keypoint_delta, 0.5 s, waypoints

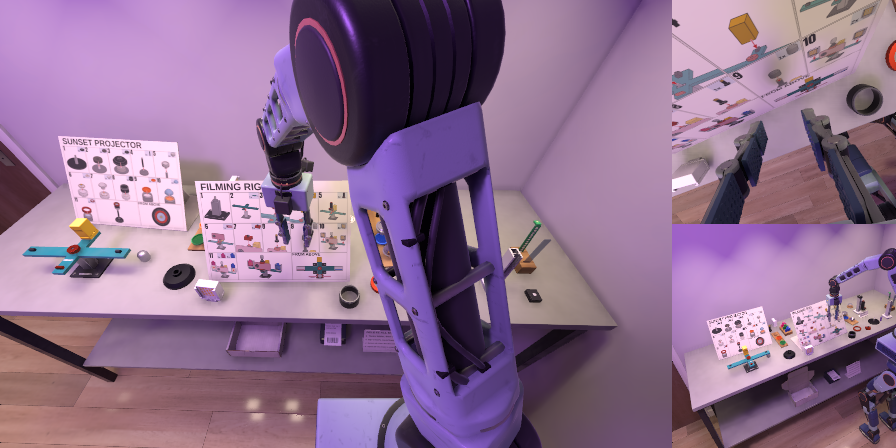R -100 508 448, 0 100 1, 99 0 -17, 43. Base. Head 0 46. Camera 695, 0 72 70, 100 0 0

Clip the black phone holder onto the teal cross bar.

R619424544505500468499499533 B500500500
